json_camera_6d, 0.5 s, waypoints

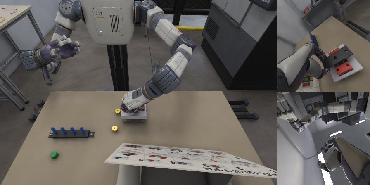R -243 -147 475, 55 5 -84, 78 -39 49, 38, tips 15 20 124, 24 73 125, 6 73 125, -10 40 66, -21 39 60. L -22 70 606, -1 63 78, 100 0 2, 32, tips 15 -23 124, 24 -70 125, 5 -69 125, -11 -42 56, -22 -42 51. Camera 607, 1 -67 -74
{"right": {"position": [-0.243, -0.147, 0.475], "rotation": [0.300, 0.921, 0.250, 0.782, -0.387, 0.489], "gripper": 0.038, "thumb": [0.015, 0.020, 0.124], "index": [0.024, 0.073, 0.125], "middle": [0.006, 0.073, 0.125], "ring": [-0.010, 0.040, 0.066], "little": [-0.021, 0.039, 0.060]}, "left": {"position": [-0.022, 0.070, 0.606], "rotation": [-0.016, -0.778, 0.628, 1.000, -0.003, 0.021], "gripper": 0.032, "thumb": [0.015, -0.023, 0.124], "index": [0.024, -0.070, 0.125], "middle": [0.005, -0.069, 0.125], "ring": [-0.011, -0.042, 0.056], "little": [-0.022, -0.042, 0.051]}}

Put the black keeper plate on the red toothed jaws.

{"right": {"position": [-0.216, -0.081, 0.440], "rotation": [0.473, 0.648, 0.597, 0.810, -0.587, -0.006], "gripper": 0.038, "thumb": [0.015, 0.020, 0.124], "index": [0.024, 0.073, 0.125], "middle": [0.006, 0.073, 0.125], "ring": [-0.010, 0.040, 0.065], "little": [-0.021, 0.039, 0.059]}, "left": {"position": [-0.022, 0.069, 0.605], "rotation": [-0.014, -0.778, 0.628, 1.000, -0.002, 0.020], "gripper": 0.017, "thumb": [0.019, -0.060, 0.110], "index": [0.022, -0.050, 0.119], "middle": [0.005, -0.051, 0.118], "ring": [-0.011, -0.043, 0.056], "little": [-0.021, -0.041, 0.052]}}
